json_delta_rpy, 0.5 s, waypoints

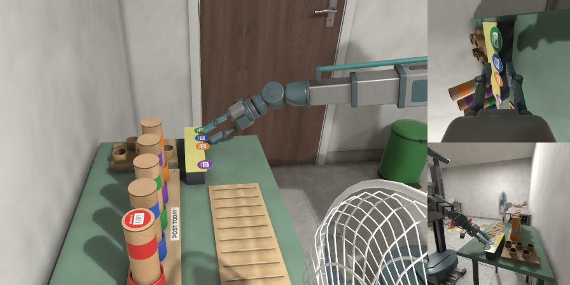R 841 -224 63, 85 0 -53, -53 0 -85, 30. Base. Camera 923 722 599, -8 -85 -51, -100 9 0

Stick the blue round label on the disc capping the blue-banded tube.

{"arm": {"position": {"x": 8.6, "y": 0.4, "z": -5.7}, "grip": 0.00}, "base": {"forward": -0.2, "left": 0.0, "turn_left": 0.0}}
